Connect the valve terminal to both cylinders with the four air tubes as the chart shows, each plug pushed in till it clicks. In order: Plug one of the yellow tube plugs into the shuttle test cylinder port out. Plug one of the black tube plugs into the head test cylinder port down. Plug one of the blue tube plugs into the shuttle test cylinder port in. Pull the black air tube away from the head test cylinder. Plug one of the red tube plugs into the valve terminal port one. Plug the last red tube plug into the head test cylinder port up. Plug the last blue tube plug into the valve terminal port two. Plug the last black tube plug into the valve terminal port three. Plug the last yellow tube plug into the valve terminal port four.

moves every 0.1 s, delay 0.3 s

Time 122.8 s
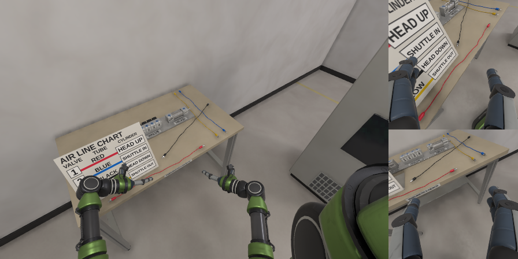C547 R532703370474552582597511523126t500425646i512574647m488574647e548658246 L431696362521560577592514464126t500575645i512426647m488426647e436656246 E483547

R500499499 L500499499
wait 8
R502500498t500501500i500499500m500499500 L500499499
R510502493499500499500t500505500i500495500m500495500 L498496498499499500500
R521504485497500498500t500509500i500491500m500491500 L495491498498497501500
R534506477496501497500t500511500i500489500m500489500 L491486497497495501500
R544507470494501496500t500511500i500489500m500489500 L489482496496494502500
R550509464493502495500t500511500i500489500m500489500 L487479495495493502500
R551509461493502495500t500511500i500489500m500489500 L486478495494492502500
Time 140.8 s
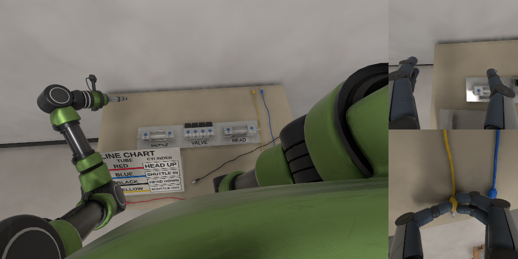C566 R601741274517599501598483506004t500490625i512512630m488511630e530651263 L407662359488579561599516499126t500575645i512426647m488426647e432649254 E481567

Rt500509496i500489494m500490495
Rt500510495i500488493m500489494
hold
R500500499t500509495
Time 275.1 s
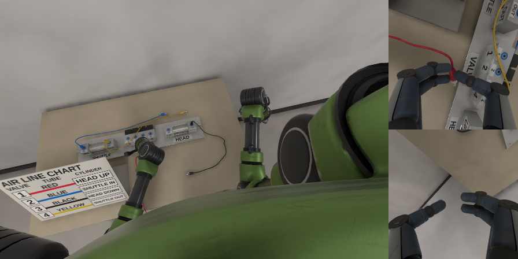C566 R569693353498594534412483545025t500479630i512521630m488520630e549652257 L435721311469595495457491590004t500510628i512489631m488488631e442652216 E481567

L507521488499489482500
L505516491500491485500
L503512493500493489500
L501507495500495493500
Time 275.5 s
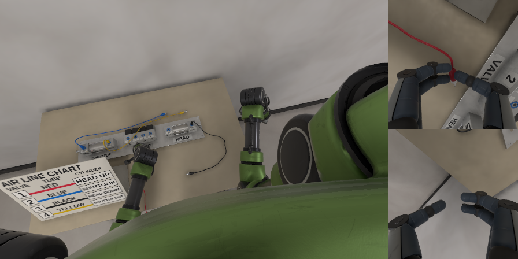C566 R569693353498594534412482545025t500479630i512521630m488520630e549652257 L438730306493599491443503582004t500510628i512489631m488488631e443651214 E481567

hold
hold
hold
hold
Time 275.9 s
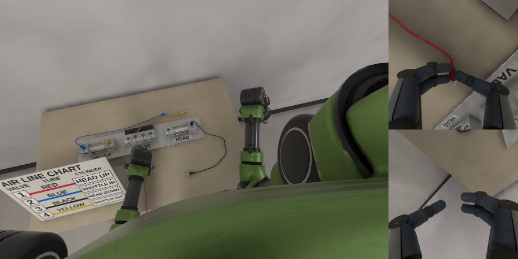C566 R569693353498594534412483545025t500479630i512521630m488520630e549652257 L440734304506599491438511577004t500510628i512489631m488488631e444651213 E481567

L501508499
L501515499501500499500
L501517499
L500514499t500497499i500504498m500504498
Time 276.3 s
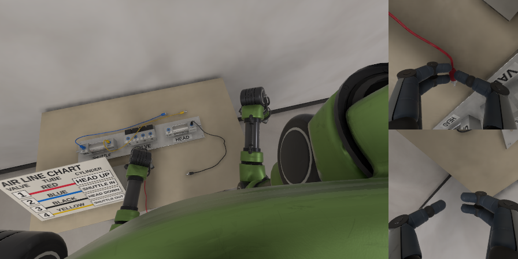C566 R569693353498594534412483545025t500479630i512521630m488520630e549652257 L440734304507599491437511577004t500510628i512489631m488488631e444651213 E481567

L500508499t500499499i500501499m500501499
L500504499t500501500i500499500m500499500
Lt500502500i500498500m500498500
Lt500504500i500496500m500496500
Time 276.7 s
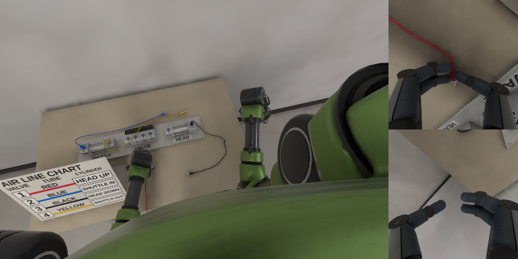C566 R569693353498594534412483545025t500479630i512521630m488520630e549652257 L440739304507599491437511577004t500510628i512489631m488488631e444651214 E481567

Lt500505500i500495500m500495500
Lt500511501i500491500m500491500
Li500493499m500493499
Li500495499
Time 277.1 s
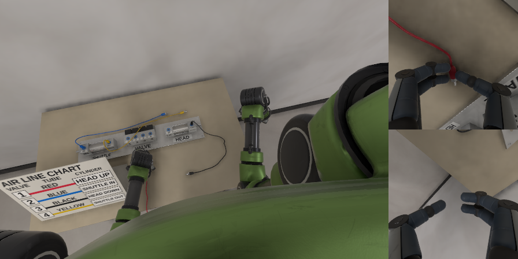C566 R569693353498594534412483545025t500479630i512521630m488520630e549652257 L440739304507599492437511577010t500513628i512486631m488486631e444651214 E481567

hold
Lt500501500
hold
hold
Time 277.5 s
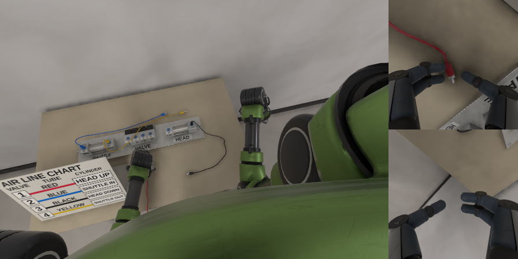C566 R569693353498594534412483545025t500479630i512521630m488520630e549652257 L440739304507599492437511577027t500522629i512478631m488478631e444651214 E481567

L500495499500501501500t500502500i500498500m500498500
L500491500t500505500i500496500m500496500
L500488500t500513504i500488504m500488504
L500488499t500504501i500496500m500496500
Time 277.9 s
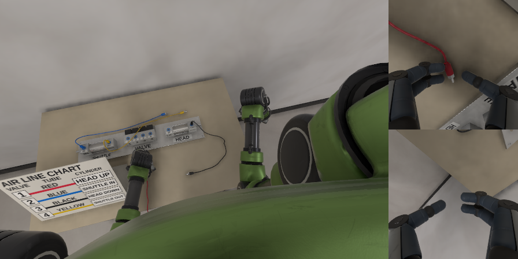C566 R569693353498594534412483545025t500479630i512521630m488520630e549652257 L440739304507599492437511577028t500523629i512478631m488478630e444651214 E481567

L500487499t500509504i500491504m500491504
L500487498t500504503i500498499m500498499
L500484499t500501498i500499498m500499498
L500484499t500497496i500502497m500502497
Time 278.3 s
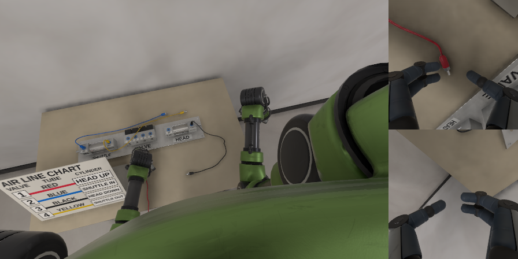C566 R569693353498594534412483545025t500479630i512521630m488520630e549652257 L440736304506599491438511578045t500532632i512470633m488470632e444651213 E481567

L500486499t500489496i500510498m500510498
L500491499t500489498i500510499m500505499
L500498500t500494500i500505500m500505500
L500504499t500496500i500504500m500505500
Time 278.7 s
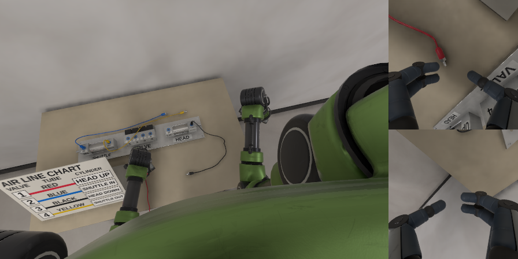C566 R569693353498594534412483545025t500479630i512521630m488520630e549652257 L440732304507599491438511578046t500532630i512469631m488469631e444651212 E481567

Lt500499500i500501500m500502500
Lt500495498i500504499m500503499
Lt500498500i500501500m500501500
Lt500496498i500503499m500503499
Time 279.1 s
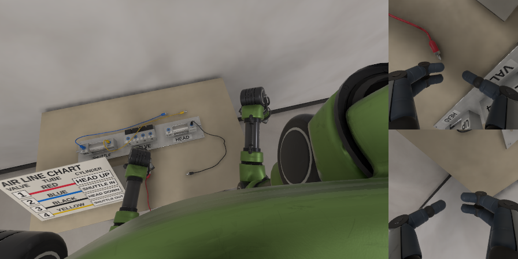C566 R569693353498594534412483545025t500479630i512521630m488520630e549652257 L440731304507599491438511578029t500523630i512478631m488477631e444651212 E481567

Lt500501501i500500501m500501501
hold
Li500499500
hold
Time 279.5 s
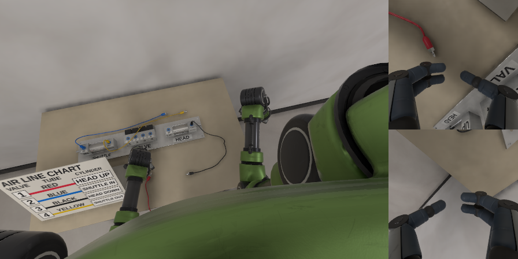C566 R569693353498594534412483545025t500479630i512521630m488520630e549652257 L440731304507599491438511578024t500520628i512480630m488479630e444651212 E481567

hold
hold
hold
hold
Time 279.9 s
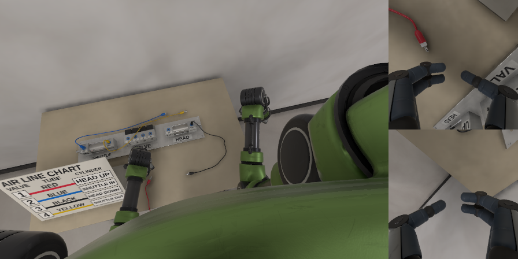C566 R569693353498594534412483545025t500479630i512521630m488520630e549652257 L440731304507599491438511578026t500522630i512479630m488479631e444651212 E481567

hold
hold
hold
hold
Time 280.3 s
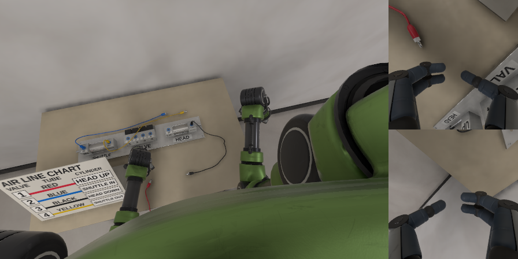C566 R569693353498594534412483545025t500479630i512521630m488520630e549652257 L440731304507599491438511578026t500522630i512479630m488479631e444651212 E481567

hold
hold
hold
hold
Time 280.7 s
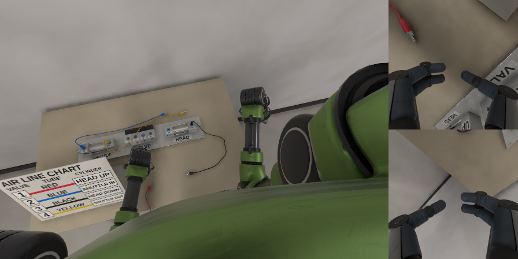C566 R569693353498594534412483545025t500479630i512521630m488520630e549652257 L440731304507599491438511578026t500522630i512479630m488479631e444651212 E481567

hold
hold
hold
hold
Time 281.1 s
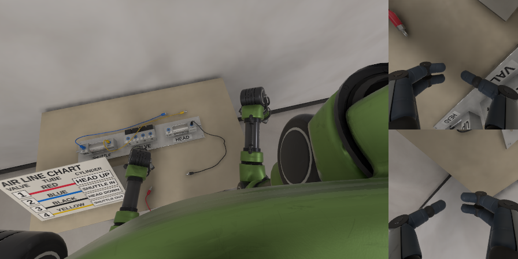C566 R569693353498594534412483545025t500479630i512521630m488520630e549652257 L440731304507599491438511578026t500522630i512479630m488479631e444651212 E481567

hold
hold
hold
hold
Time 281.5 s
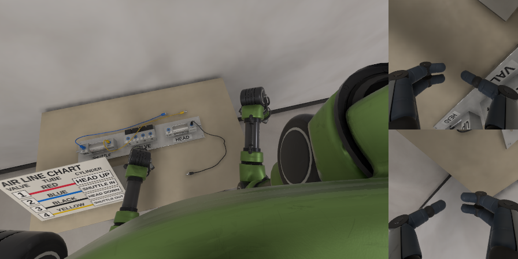C566 R569693353498594534412483545025t500479630i512521630m488520630e549652257 L440731304507599491438511578026t500522630i512479630m488479631e444651212 E481567

hold
hold
hold
hold
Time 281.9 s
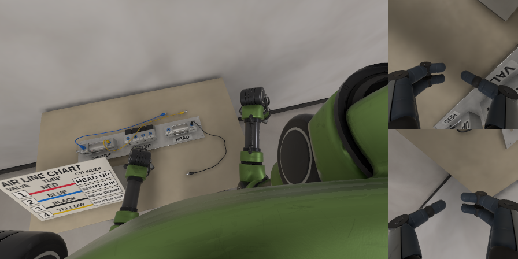C566 R569693353498594534412483545025t500479630i512521630m488520630e549652257 L440731304507599491438511578026t500522630i512479630m488479631e444651212 E481567

L508493497500496501500
L516488493500491502500
L517487484500486501500
L512491475501482501500
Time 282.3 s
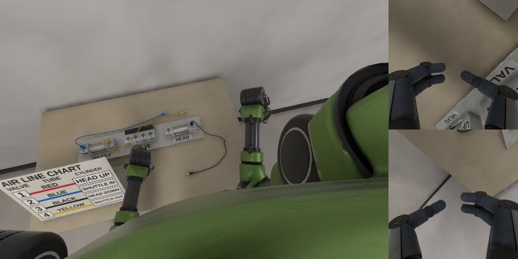C566 R569693353498594534412483545025t500479630i512521630m488520630e549652257 L440731304507599491438511578026t500522630i512479630m488479631e444651212 E481567

L503498468501479500500
L497503465500478499500
L493507467500479499500
L493508471500481499500
